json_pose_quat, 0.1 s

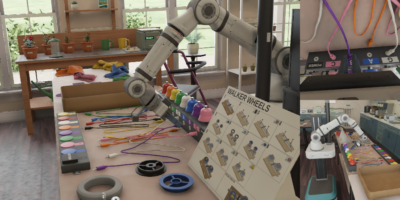R 10 453 858, 4 -71 -70, 100 5 0, 11. Base. Camera -1252 827 1302, 95 -20 -26, -22 -97 -4
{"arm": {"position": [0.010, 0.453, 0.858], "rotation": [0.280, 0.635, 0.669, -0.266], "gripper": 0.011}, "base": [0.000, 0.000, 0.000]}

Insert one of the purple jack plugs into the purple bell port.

{"arm": {"position": [0.014, 0.447, 0.843], "rotation": [0.279, 0.636, 0.668, -0.268], "gripper": 0.000}}
